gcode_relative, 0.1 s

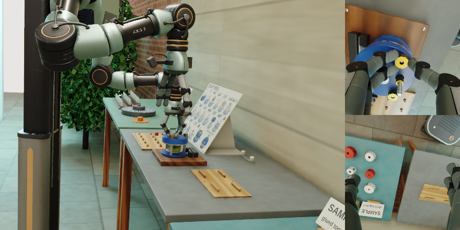R 383 -370 349, 3 0 -100, -50 87 -1, 126, tips 0 -75 146, 12 74 147, -12 74 147. L 370 257 128, 0 0 -100, -90 -43 0, 12, tips 0 16 145, 12 -14 147, -12 -12 146. Base. Camera 407 -1477 519, -2 98 -18, 100 4 7

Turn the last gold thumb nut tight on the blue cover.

T2 G91 G1 X0.4 Y0.3 Z0.2 A0.0 B0.0 C-12.0 S0.0
